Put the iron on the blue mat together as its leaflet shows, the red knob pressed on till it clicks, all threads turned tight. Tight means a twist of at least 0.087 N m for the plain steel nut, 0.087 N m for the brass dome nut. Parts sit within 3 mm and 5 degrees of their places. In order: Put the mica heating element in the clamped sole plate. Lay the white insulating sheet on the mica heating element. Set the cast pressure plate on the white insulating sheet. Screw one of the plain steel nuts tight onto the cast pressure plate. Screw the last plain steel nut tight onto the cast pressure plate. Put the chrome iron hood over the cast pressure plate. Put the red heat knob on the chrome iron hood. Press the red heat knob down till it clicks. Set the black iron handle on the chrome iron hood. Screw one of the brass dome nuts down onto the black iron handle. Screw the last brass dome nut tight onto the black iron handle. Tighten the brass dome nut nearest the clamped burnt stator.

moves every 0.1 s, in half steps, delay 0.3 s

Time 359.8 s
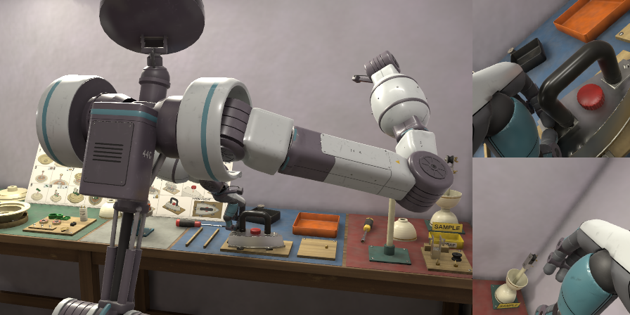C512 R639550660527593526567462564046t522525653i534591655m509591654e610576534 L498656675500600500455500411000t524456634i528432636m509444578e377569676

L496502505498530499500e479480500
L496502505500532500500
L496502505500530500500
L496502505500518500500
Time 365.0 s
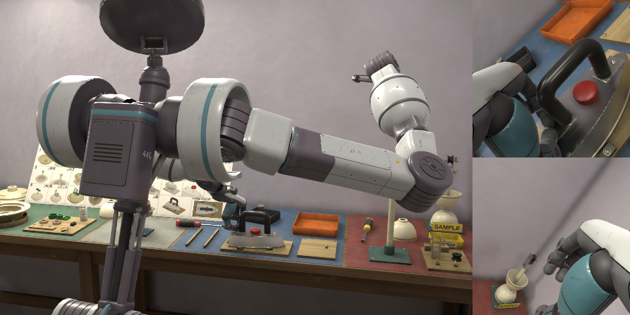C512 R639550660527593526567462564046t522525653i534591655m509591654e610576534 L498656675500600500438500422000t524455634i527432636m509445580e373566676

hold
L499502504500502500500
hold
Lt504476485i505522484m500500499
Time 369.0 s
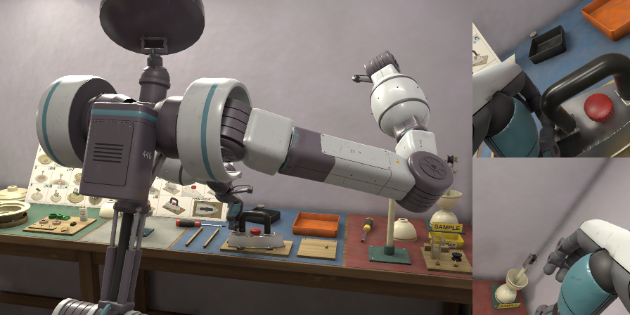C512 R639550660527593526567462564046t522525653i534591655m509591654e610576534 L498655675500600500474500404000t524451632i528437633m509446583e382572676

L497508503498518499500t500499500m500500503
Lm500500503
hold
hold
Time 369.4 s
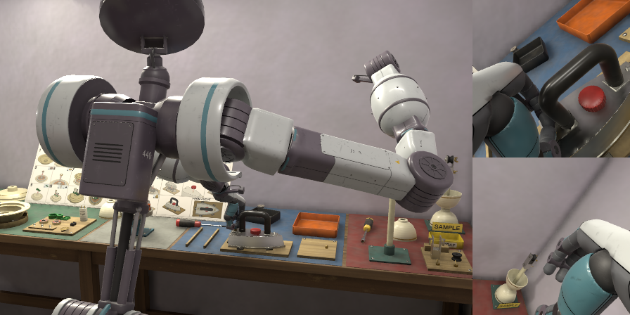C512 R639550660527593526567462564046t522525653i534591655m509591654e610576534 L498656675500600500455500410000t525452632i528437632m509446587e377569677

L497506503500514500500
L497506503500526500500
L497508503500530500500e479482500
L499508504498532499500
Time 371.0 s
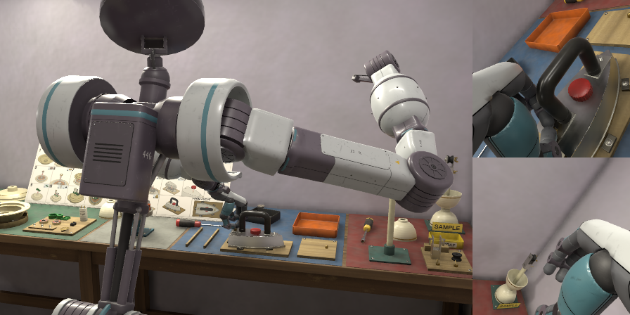C512 R639550660527593526567462564046t522525653i534591655m509591654e610576534 L498656676500600500433500426000t524457633i527429634m509446591e371564676

L502500494502410501500i500500499
L502500494504410501500i500501499e587550495
L500502494501414502500t500497500i500502500
L503500497501444502500t500495500i501504500
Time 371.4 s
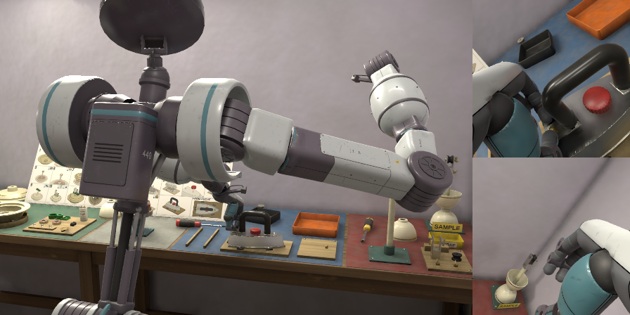C512 R639550660527593526567462564046t522525653i534591655m509591654e610576534 L498656675501600499482499402004t524459633i527424636m509446593e383574676

L501504498501478504500i501505500
L500504500501496502500t500496500i501505500
L500502500502502501500t500502500i500505500
Li500505500
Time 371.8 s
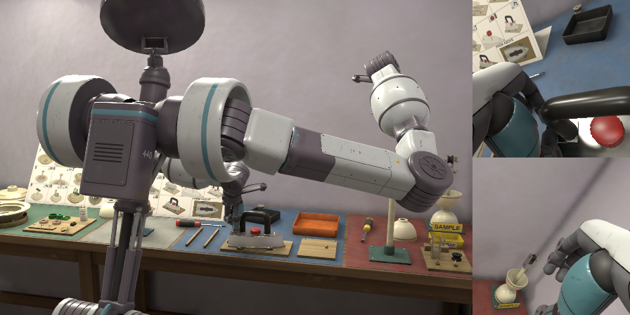C512 R639550660527593526567462564046t522525653i534591655m509591654e610576534 L498656674500600500524500403000t524456634i527428635m509446593e394582674

L499502502i500505500
Lt501496498i501503498m500500498
Lt501493498i501503498m500500497
L501500498500502500500t501492497i501504497m500500497
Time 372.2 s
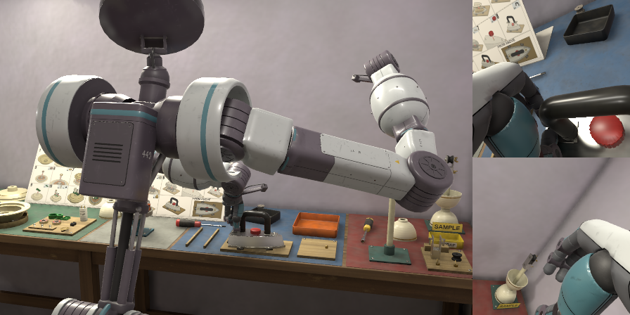C512 R639550660527593526567462564046t522525653i534591655m509591654e610576534 L498656675500600500523500403000t524458633i527433636m509446593e394582674

L501500498499514502500m500500497e492484506
L500500500499526502500t501493497i501506496
L500500500498530499500i501507496m500500498
L500500500498530499500t500492497i501508496
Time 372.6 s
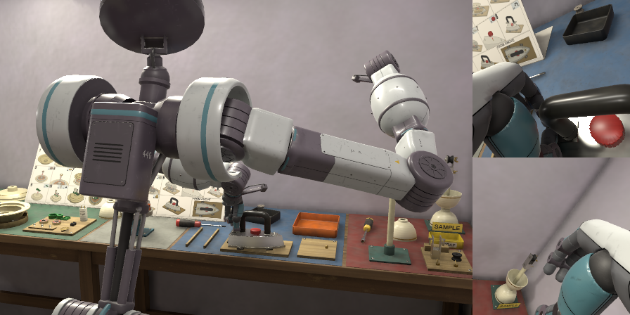C512 R639550660527593526567462564046t522525653i534591655m509591654e610576534 L498656674500600500519500402000t524456633i528431636m509446590e393580675

L500500500500530500500
L502500501501530498500e474478503
L502500501499518498500t500491496i502510495m500500499
hold
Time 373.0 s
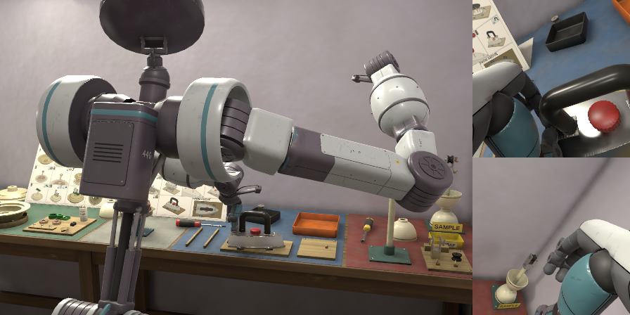C512 R639550660527593526567462564046t522525653i534591655m509591654e610576534 L498656674499600500494500400000t525455634i527431636m509446588e388577676

L500502500500502500500t500489495i502511494m500500498
Lt500488494i502512493
hold
L500502500500502500500t501487494
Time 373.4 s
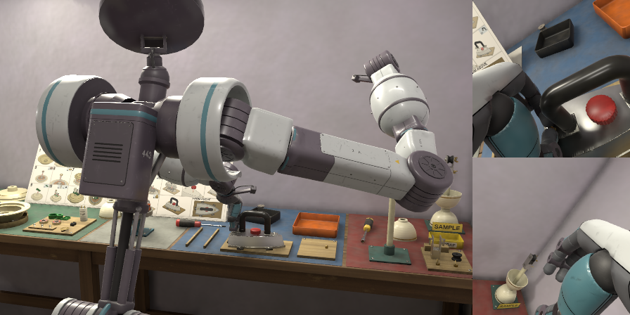C512 R639550660527593526567462564046t522525653i534591655m509591654e610576534 L498656675500600500488500401000t525455634i527431636m509446587e386574676

L502502501500512500500i503513492
L501502502500524500500t501486493i503514492
L501502502500530500500i503514491m500500499
L501502502498532499500
L501502502498532499500t500484492i501515490e474478503
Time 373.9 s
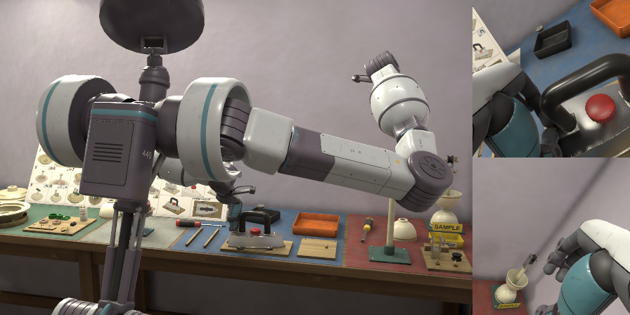C512 R639550660527593526567462564046t522525653i534591655m509591654e610576534 L498656675500600500482500402000t525455634i528431636m509446586e383573676

L501502502500530500500
L501500502500518500500t501483491i501516489
L499500502
hold
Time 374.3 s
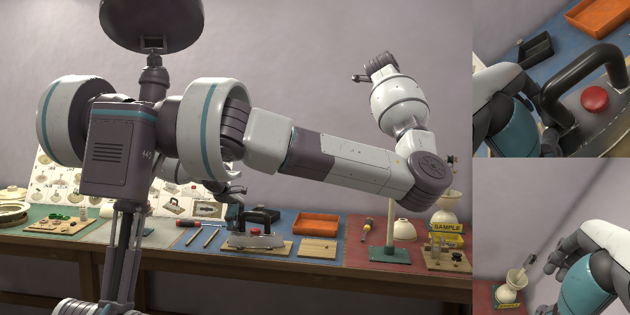C512 R639550660527593526567462564046t522525653i534591655m509591654e610576534 L498656675499600500457500410000t525455634i533432636m509446585e378569677

Lt504482490i502518489m500500499
hold
L494500505500502500500t504481489i504519488
L494500505500512500500
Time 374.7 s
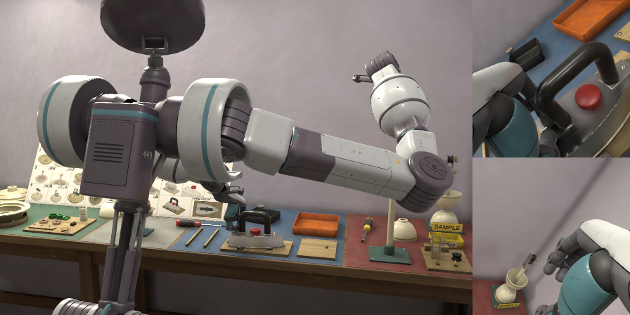C512 R640550660527593526567462564046t522525653i534591655m509591654e610576534 L499656674500600500455499411000t523455634i527431636m509446585e378569677

L494500505500524500500
L494500507500528500500t503479488i503520487m500500499
L494500507501530498500e475478499
L494500507501530498500i504521486m500500498e479476500
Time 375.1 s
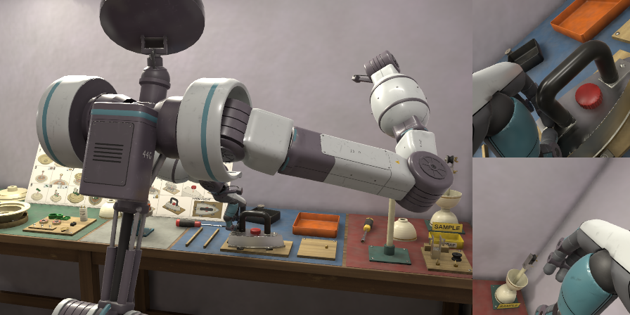C512 R639550660527593526567462564046t522525653i534591655m509591654e610576534 L499656675500600500446499416000t524455634i528431636m509446584e375568676

L496502507500528500500t502478487i504521485e482478499
L496502507500518500500
Lt502477486i505522484
hold
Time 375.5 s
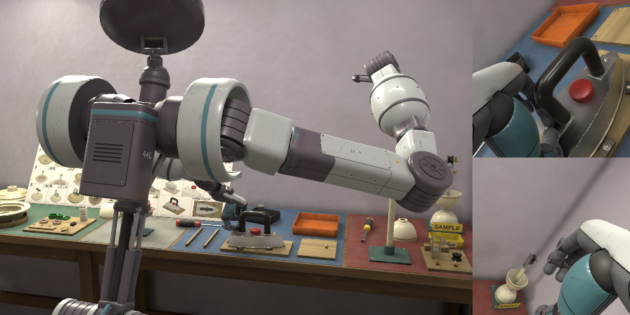C512 R639550660527593526567462564046t522525653i534591655m509591654e610576534 L499656675500600500431500428000t526455634i528431637m509446583e372563676

Lt501476485m500499499
Lt501481489i504518488
L496500507500498500500t500493497i501507497m499500500
L496498507500496500500t500501500i500499500m500501501
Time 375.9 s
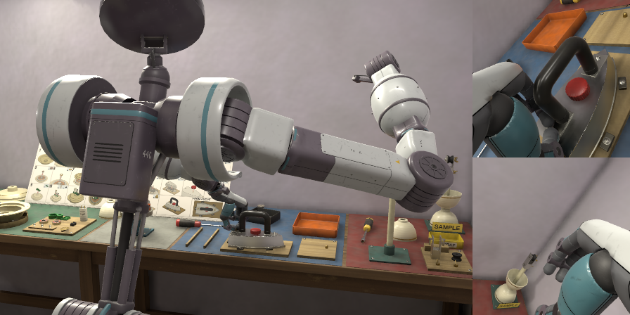C512 R639550660527593526567462564046t522525653i534591655m509591654e610576534 L499656675500600500427500431000t526455634i527431636m509445582e371563676

L496498505500494500500
L497500503500490500500t500501500i500498500
L498502499500460500500t500502500i500498500e523524501
L499500498500428500500t499504500i499495500m500500503
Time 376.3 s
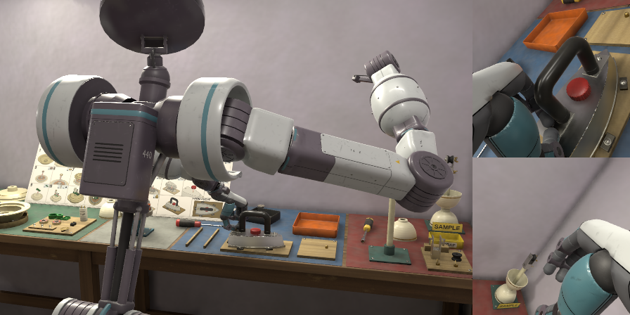C512 R639550660527593526567462564046t522525653i534591655m509591654e610576534 L498656675500600500429500430000t526456634i527432636m509446582e371563676

L502500494501412502500t498504499i499494499m500500507e570550502
L502500494501410502500t498502499m499500508
L501500496501410502500t499500499i500498499m499500507e587552496
L499502496501414502500t499496500i500503500m500500505
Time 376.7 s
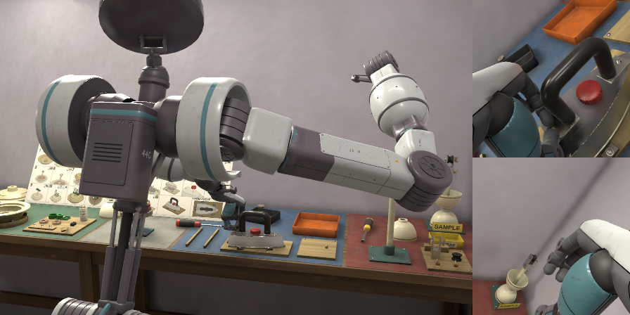C512 R639550660527593526567462564046t522525653i534591655m509591654e610576534 L497656675501600499459499409001t526458634i527428636m509446584e379571676

L501500496503444503500t500493500i501505500
L501502498501478502500t500494500
L500502500501496502500t500501500i501505500e512496501
L498502501501502502500t500501499i500505500
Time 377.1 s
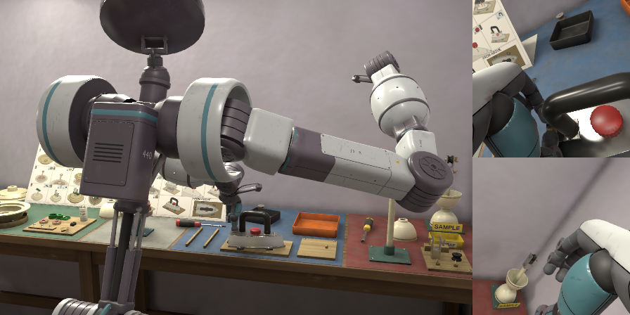C512 R639550660527593526567462564046t522525653i534591655m509591654e610576534 L498656675501600499522499403000t524457634i527427636m509446593e393581675

Li500505500
Lt500496498i500502498m500500499
Li501502498m500500498
Lt501494498m500500497
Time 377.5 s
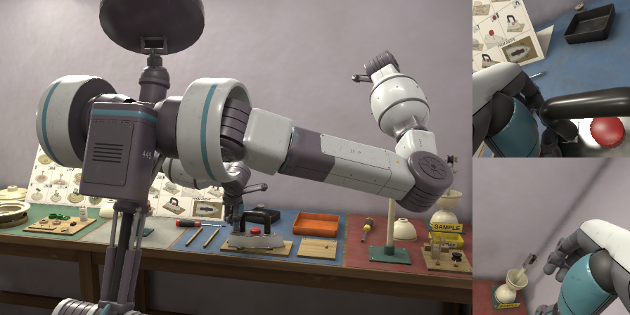C512 R639550660527593526567462564046t522525653i534591655m509591654e610576534 L497656675500600500523500403000t524457633i527432636m509446593e394581675

Lt501494498i501503498m500500497
Lt501494498i500504498m500500497
Lt501493498i500505498m500500497
Lt501493497m500500497
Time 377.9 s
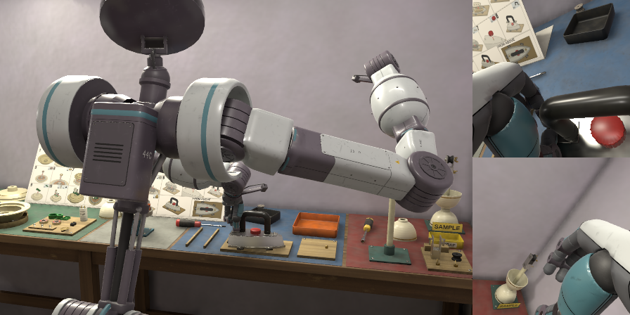C512 R639550660527593526567462564046t522525653i534591655m509591654e610576534 L497656674500600500523500403000t524456633i528432635m509446590e394581675

Lt501492497i501506497
Lt501492496
Lt501491496i501507496
hold
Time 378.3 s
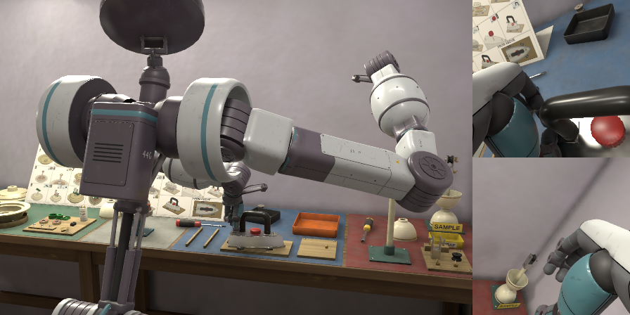C512 R639550660527593526567462564046t522525653i534591655m509591654e610576534 L498656674500600500523500403000t524456634i527432635m509446587e394581675

Lt502490495i502508496
hold
Lt502489495i502509495
Lt501488494
hold
Lt502487494i502510494m500500499
hold
Lt502486493i502511493
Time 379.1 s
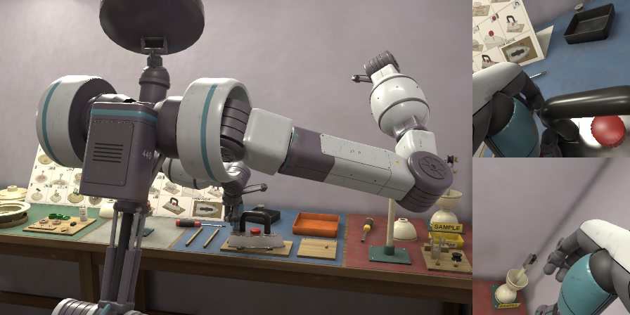C512 R639550660527593526567462564046t522525653i534591655m509591654e610576534 L497656674500600500523500403000t524456634i528432635m509446587e394581675

hold
Lt502485492i501512492
hold
Lt502484492i499513492m500499499
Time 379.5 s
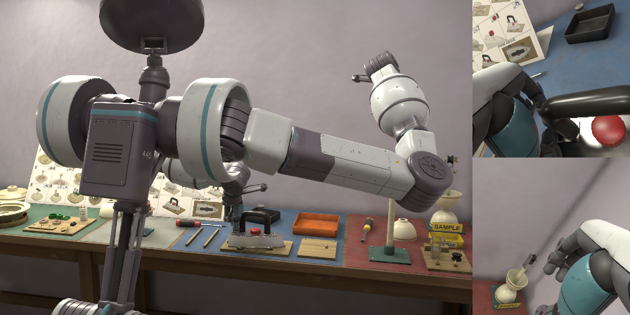C512 R639550660527593526567462564046t522525653i534591655m509591654e610576534 L497656674500600500523500403000t524456634i530432636m509446586e394581675

hold
Lt503483491
hold
Lt504483491i495509495m500500499
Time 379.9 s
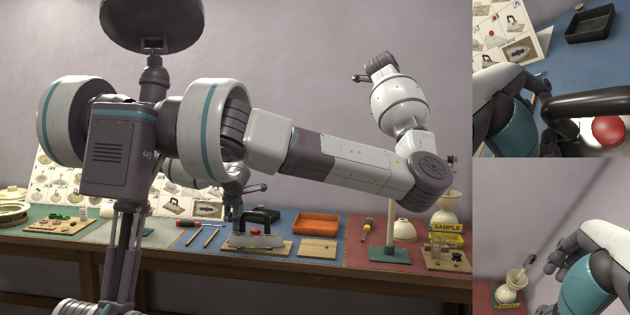C512 R639550660527593526567462564046t522525653i534591655m509591654e610576534 L498656674500600500523500403000t523455634i535437633m509445585e394581675

Lt505482491
Li497509496
Lt505486493i500511493
Lt505489495i500509495
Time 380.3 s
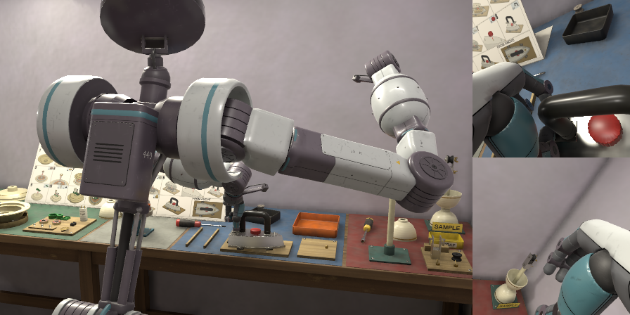C512 R640550660527593526567462564046t522525653i534591655m509591654e610576534 L499656674500600500523500403000t521450632i531438633m509445584e395581675

L491506503498502499500t505491496i500507496m500500501
L487506502498512499500t506493498i501504498
L487506502500524500500t505496499i500502499m500500502
L487506502500530500500i500501500m500501503
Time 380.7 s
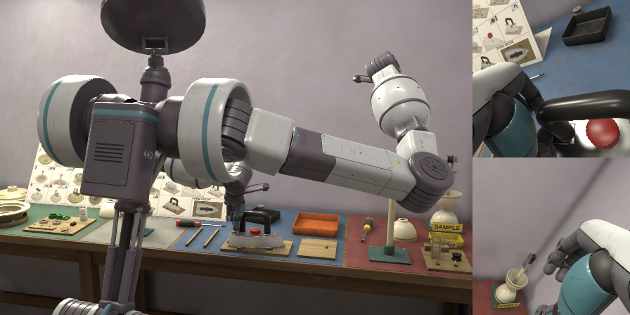C512 R640551660527593526567462564046t522525653i534591655m509591654e610576534 L499656674500600500522500402000t520451632i528438634m509445584e395580675

L486506504500530500500e465478504
L486506504500530500500
L486508504498528499500
L486508504498518499500t502496499m500500502
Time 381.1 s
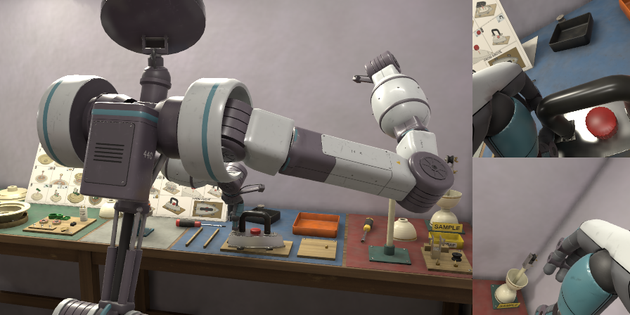C512 R640551660527593526567462564046t522525653i534591655m509591654e610576534 L499656674500600500502500400000t522452632i528438634m509446587e390577676

hold
hold
L486508504498512499500
L486508506498526499500
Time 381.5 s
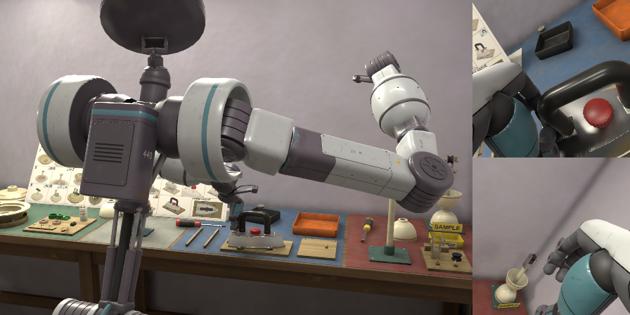C512 R640551660527593526567462564046t522525653i534591655m509591654e610576534 L499656674500600500488500401000t523452633i528438634m509446589e386575676

L486508506500530500500e465480500
L486508506500530500500e466478500
L488508507498530499500
L488508507498530499500
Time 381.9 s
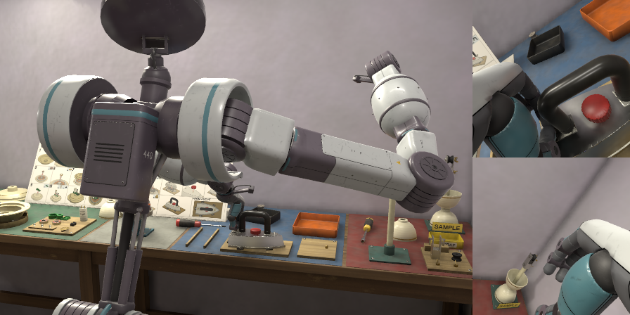C512 R639550660527593526567462564046t522525653i534591655m509591654e610576534 L499655674500600500474500404000t524452633i528437634m509446589e383572676

L488508507500518500500
L488508507500506500500
hold
hold
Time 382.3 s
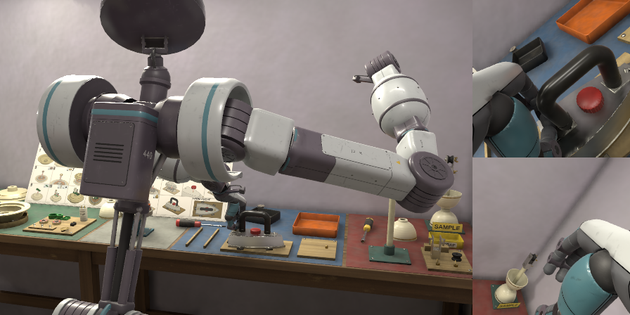C512 R639550660527593526567462564046t522525653i534591655m509591654e610576534 L499655674500600500456500410000t525452633i528437635m509446589e378569676

L487510509498512499500
L487510509498526499500
L487510509500530500500e471480500
L487510509500532500500e473478498
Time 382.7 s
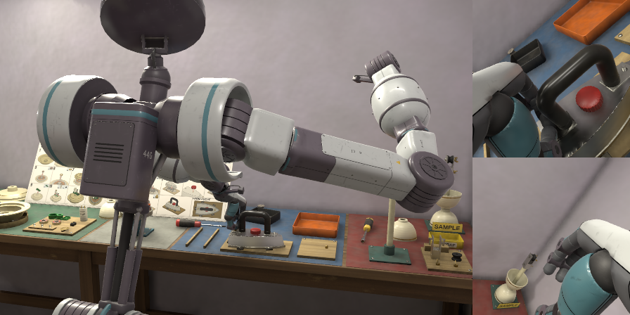C512 R640550660527593526567462564046t522525653i534591655m509591654e610576534 L499655675500600500450500414000t525453633i528436635m509446589e377569676

L489510509500532500500e473480498
L489510509500528500500
L489510509498518499500
hold
